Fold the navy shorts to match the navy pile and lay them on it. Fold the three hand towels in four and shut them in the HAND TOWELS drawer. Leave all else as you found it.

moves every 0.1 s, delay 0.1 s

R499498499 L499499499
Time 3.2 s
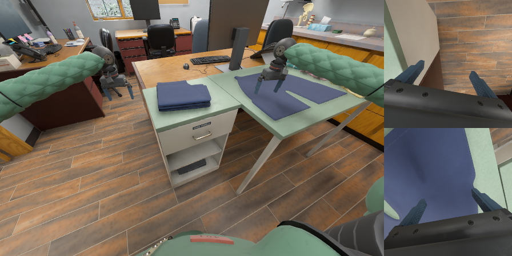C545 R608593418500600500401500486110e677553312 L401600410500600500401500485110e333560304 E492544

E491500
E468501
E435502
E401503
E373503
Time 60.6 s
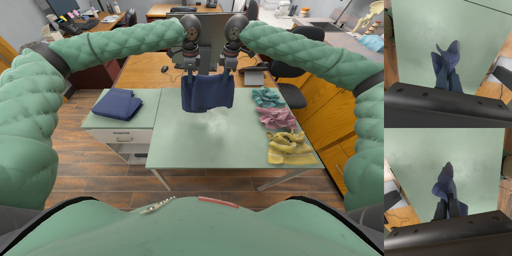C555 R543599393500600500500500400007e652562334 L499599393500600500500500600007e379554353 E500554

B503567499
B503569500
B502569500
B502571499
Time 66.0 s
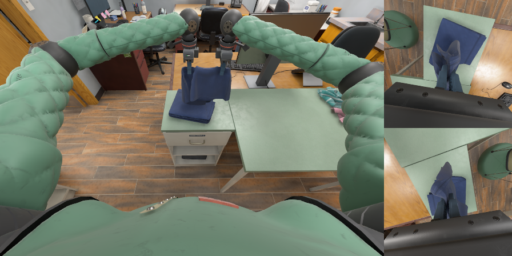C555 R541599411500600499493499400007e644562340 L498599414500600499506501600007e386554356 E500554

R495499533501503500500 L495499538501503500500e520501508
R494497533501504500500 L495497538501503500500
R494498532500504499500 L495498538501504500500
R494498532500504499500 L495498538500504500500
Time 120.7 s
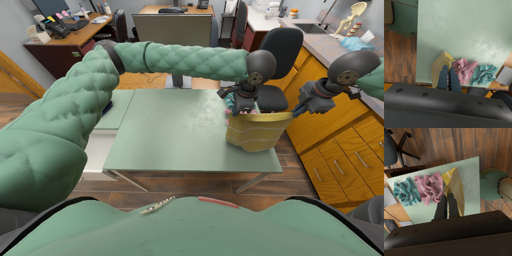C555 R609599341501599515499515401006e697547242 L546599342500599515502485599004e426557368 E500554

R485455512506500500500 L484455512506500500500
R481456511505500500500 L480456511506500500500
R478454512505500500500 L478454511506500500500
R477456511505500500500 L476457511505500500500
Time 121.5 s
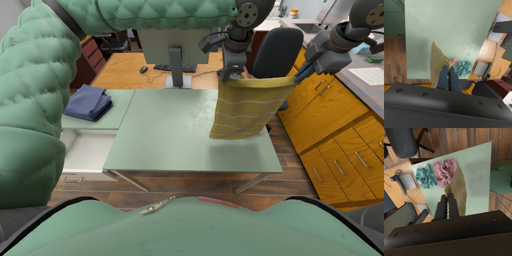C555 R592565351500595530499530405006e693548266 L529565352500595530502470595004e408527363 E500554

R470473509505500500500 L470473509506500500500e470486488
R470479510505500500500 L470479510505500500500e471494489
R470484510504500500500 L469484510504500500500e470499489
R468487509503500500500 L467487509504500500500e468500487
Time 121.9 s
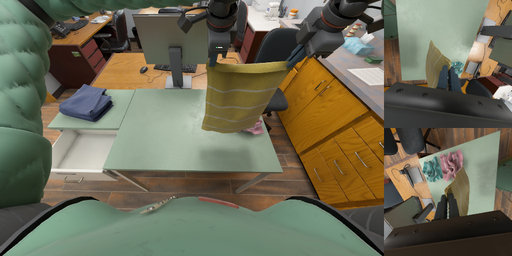C555 R581555355501593537499537407006e688546284 L517555356501593536502464593004e395517357 E500554

R466488508503500500500 L466488508
R464488507 L464488507503500500500
R462489508502500500500 L462489507
R460490508502500500500e473491542 L460490508502499500500
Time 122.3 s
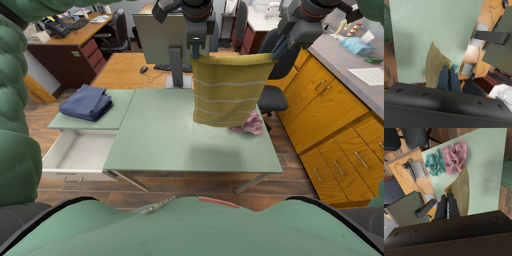C555 R567550359501592539499539408006e680544301 L503550360501592540502460592004e381517351 E500554

R458491507503500500500e474482537 L459491508502499500500
R457490507e472478536 L457491508503500500500
R456491507502500500500e470473534 L456492507503500500500
R454492507502500500500e467475535 L454493507503500500500
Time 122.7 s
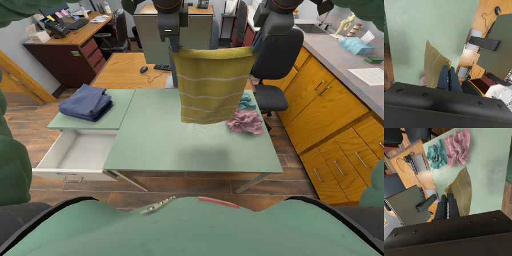C555 R551547363501591542499542409006e669537317 L486547364501591542501458591004e365519341 E500554

R452493507503500500500e462480537 L453493507
R450495507e461476534 L451494507502500500500
R451495507502500501500e462476530 L451496507502500500500
R455495505e460483529 L454496506503500500500
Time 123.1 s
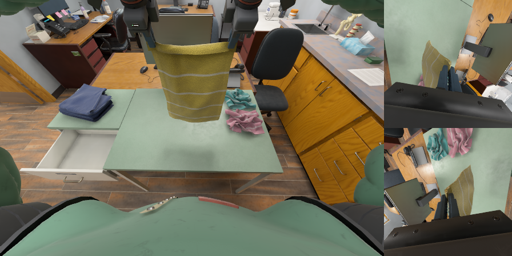C555 R531545366501590545499545411006e654525331 L467545367501589545501455589004e348523327 E500554

R460497504502500500500 L460497504
R469498503 L470497503
R480498502 L481498502
R492499500 L493498501
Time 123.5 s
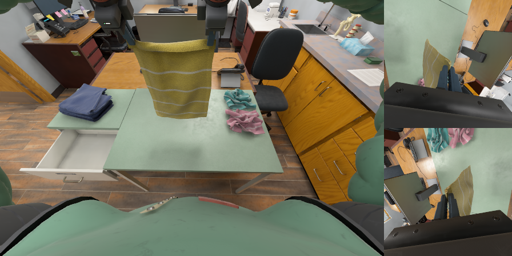C555 R516544369502589546499546411006e640519342 L452545369501589546501454589004e336528314 E500554

hold
hold
L501498498501500500500
hold
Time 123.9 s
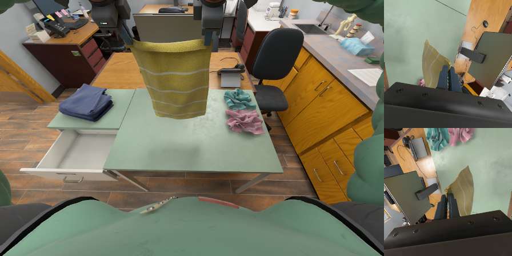C555 R514544369501589546499546411006e637518344 L451545370501589546501454589004e334528312 E500554

hold
hold
hold
L503498499
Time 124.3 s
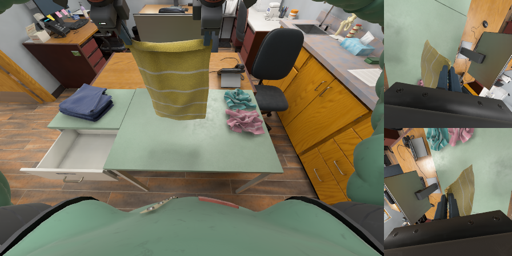C555 R514544369501589546499546411006e637518344 L450545370501588547501453588004e334528311 E500554

hold
L502498498
hold
hold
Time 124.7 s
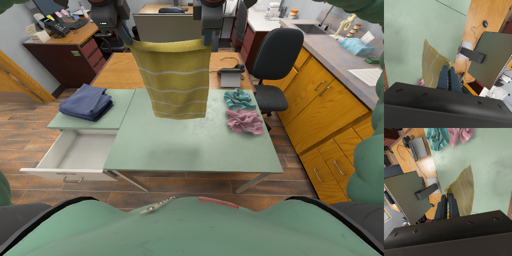C555 R514544369501589546499546411006e637518344 L450545369501588547501453588004e333528311 E500554

hold
hold
hold
hold
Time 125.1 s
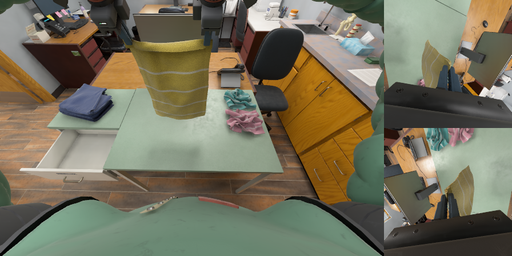C555 R514544369501589546499546411006e637518344 L450545369501588547501453588004e334528311 E500554

hold
R502505495 L502505495
R502513491 L502513491
R502521488 L502521488500500500500
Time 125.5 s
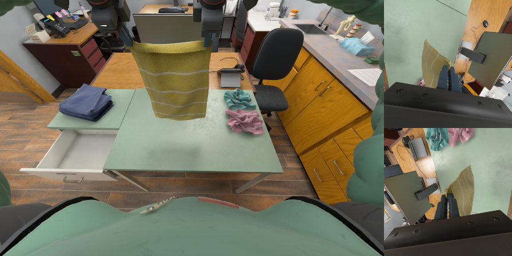C555 R514546368501589546499546411006e637519344 L451546369501588547501453588004e333529311 E500554

R502526487499500501500 L501525487499500500500e497510497
R502529488498500501500 L502529489498500500500
R502530491498499500500 L502529492498500500500
R502531494498499500500 L502530494
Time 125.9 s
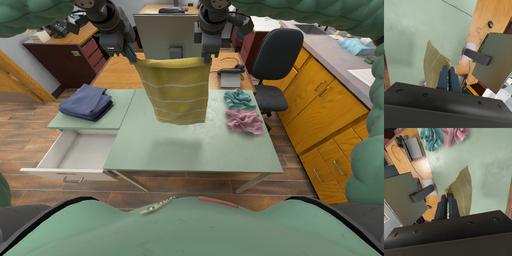C555 R515558363500589545498545411006e639525345 L451558364501589545501455589004e332533310 E500554

R502530497498500500500e504518501 L501529496499500500500
R501528500498500500500 L501528499498500500500
R501526504498500500500 L502526504497500500500
R501525512497500500500 L502524513497500500500
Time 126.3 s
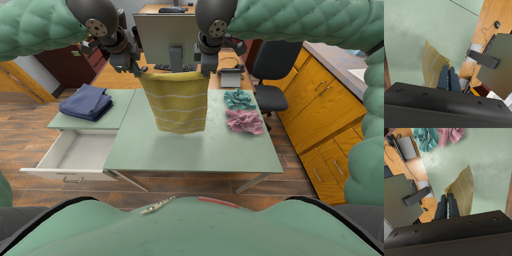C555 R515570363500591542499542409006e639531345 L451571364501591542501458591004e330539309 E500554

R502523521497500501500 L502523521498500501500e507509510
R502522525497500501500 L502522525497500500500e508511511
R502522525497500500500 L502520525497500500500e507513511
R501520524497500500500 L501520524e507512510
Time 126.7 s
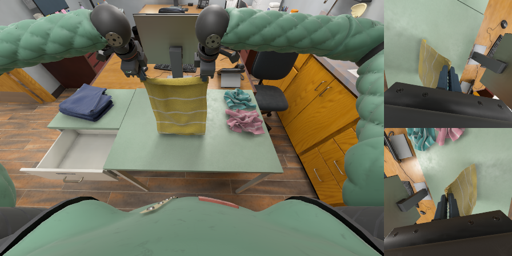C555 R515581372500593538499538407006e640539345 L451581373501593538501462593004e332543312 E500554

R501520523498500500500 L501520523498500500500e509512512
R501519524498500500500 L501518524e510510512
R502518525498500500500 L502518525498500500500
R502520524498500500500 L502520524498500500500
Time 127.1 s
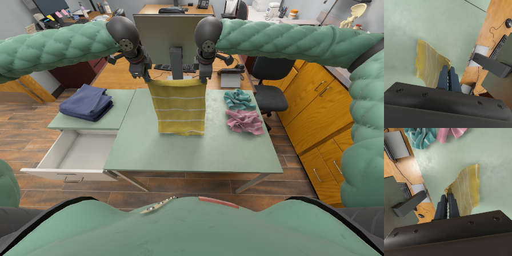C555 R515590383501594534499534406006e639544346 L451590383501594535501465594004e335547315 E500554

R502518525498500501500 L502518525498500500500
R501519524498500501500 L501519524498500500500
R501520524498500500500 L502520524497500500500
R501520523498500500500 L502519524
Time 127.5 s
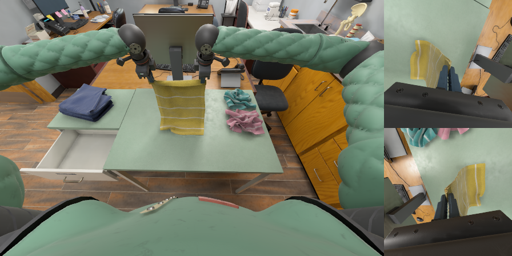C555 R515599394500595531499531405006e638549347 L451599394501595532501468595004e338551319 E500554

R501520523498500500500 L501520523498500501500
R502520523498500500500e492510505 L501520522498500501500
R501520523 L502520522498500500500e515509515
R502520523498500500500 L502520523497500500500e515509515
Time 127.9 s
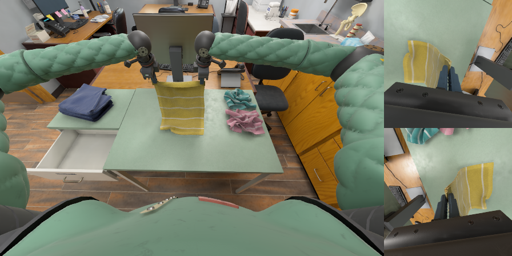C555 R516608404500596527499527404006e635553348 L451608405500596528502472596004e342555324 E500554

R501520522498500501500 L502520522e517509516
R502522522498500501500 L502522522498500500500
R501522522498500500500 L501521522498500500500
R501522522 L501522522498500500500
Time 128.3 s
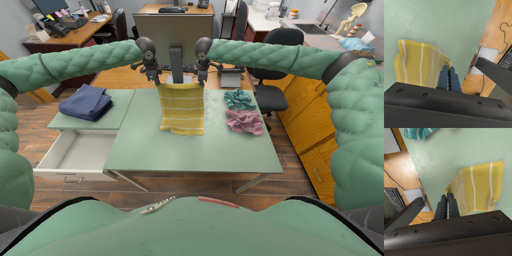C555 R516618414500597524499524403006e632558350 L452618415501597525502475597004e347558328 E500554

R501522520499500500500 L501522520498500500500
R502520518499500500500 L502520518
R501518516 L501517516499499500500
R501513511499500500500 L501513511
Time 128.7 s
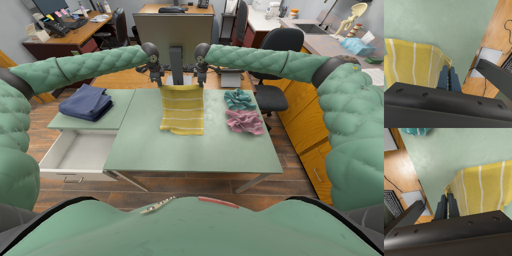C555 R516627422500598522499522402006e628563351 L452628423501597522502478597004e352563332 E500554

R501508507 L501508507499500500500
R501502504 L501502503
L501499500
hold
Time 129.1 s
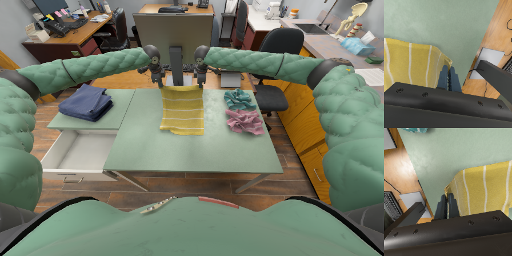C555 R516631425500598521499521402006e626565352 L452631426501598521501479598004e354565334 E500554

hold
hold
R501499499
R502499499 L501498500
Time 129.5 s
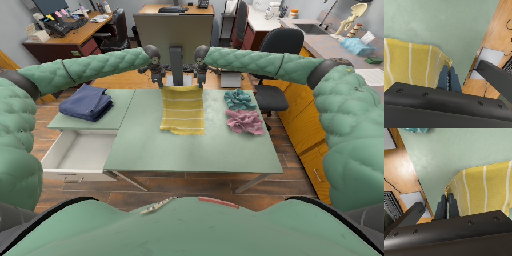C555 R516631426500598521499521402006e626565352 L452631426501598521501479598004e354565334 E500554

L502498500
hold
hold
hold
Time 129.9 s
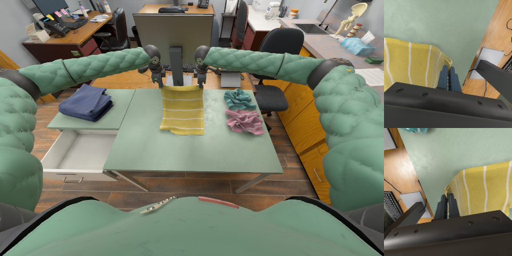C555 R516631426500598521499521402006e626565352 L452631427501598521501479598004e354565334 E500554

hold
R501499499
hold
hold
hold
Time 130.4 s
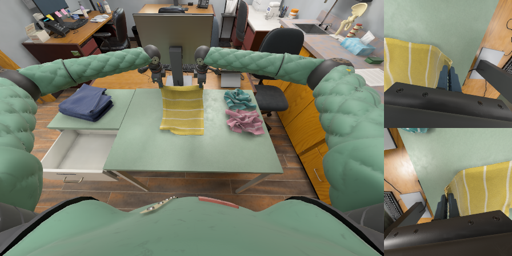C555 R516631426500598521499521402006e626565352 L452631427501598521501479598004e354565334 E500554

R501497499 L501497499
R501493501 L501493501
R502487504501500501500 L501487505e508494508
R502482509 L501482509501500501500
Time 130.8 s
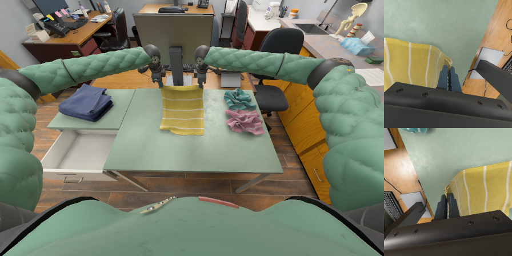C555 R516630426500598521499521402006e626565352 L452630427501598521501479598004e354565334 E500554

R502480512501500500500e492492505 L501480512
R501481516502500500500 L501481515501500500500
R501485518502501500500 L501484518501500500500
R501492519502501500495 L501492518502500500500
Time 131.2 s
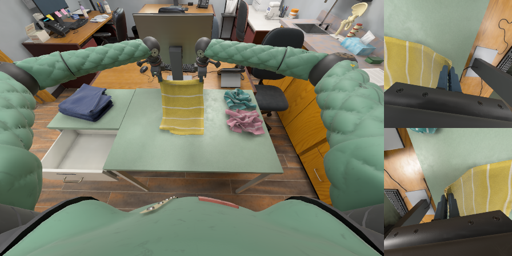C555 R516623431500597523499523403006e625561353 L452623432500597523501477597004e356560336 E500554

R501496520502500500500 L501497520
R501501521502500500500 L501501521502500500500
R501503522502500500500 L502503522
R502506521502500500500 L501505521502500501500
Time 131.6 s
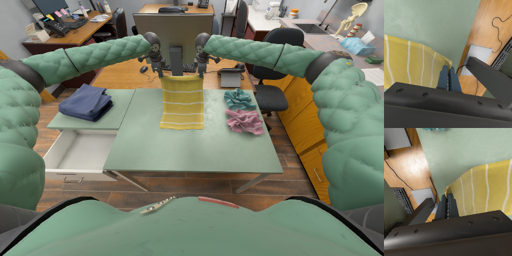C555 R516622440500597525498525403004e622561355 L452622441500597525501475597004e360560339 E500554

R502507519e483506507 L501507519
R501507514501500500500 L502507514
R501505510 L501505509501500500500
R502503504501500500500 L500502504
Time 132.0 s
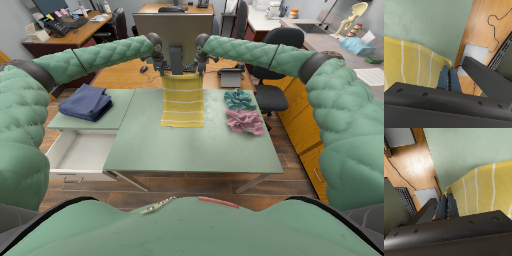C555 R516625448500596527498527404004e617561356 L452625449500597526502474596004e365562342 E500554

R501499500
hold
hold
hold
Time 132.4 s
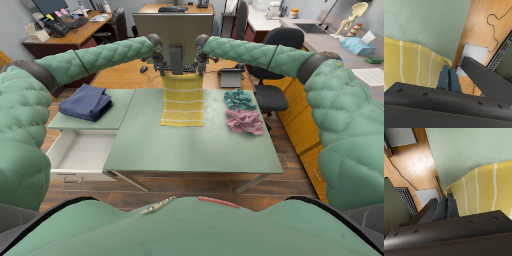C555 R517626450500596528498528404004e617562356 L452626450500596527502473596004e365563343 E500554

hold
hold
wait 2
R501501494 L502500494
R502504488 L503503488
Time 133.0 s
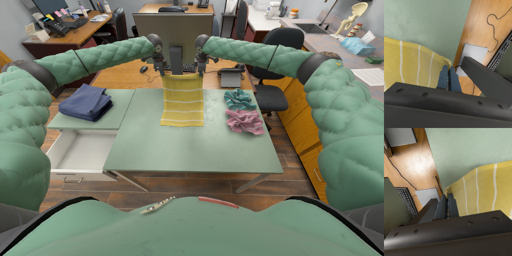C555 R516626450500596527498527404004e617562356 L452626451500596527502473596004e365563343 E500554

R503507481 L503506482
R504509477 L503508477e497506497
R503510474 L503510473500500499500e494505495
R502511471 L503510471e494509494
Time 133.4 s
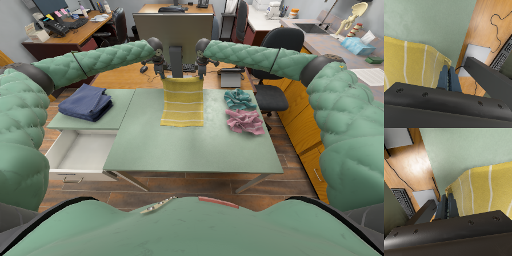C555 R517629443500596528498528404004e621564354 L453629444500596527502473596004e362564340 E500554

R501509471 L502508471500500500500e493509493
R500509470501500500500 L501508470501500500500
R500507470e506506496 L501507471
R501506469502500500500 L500506470501500500500
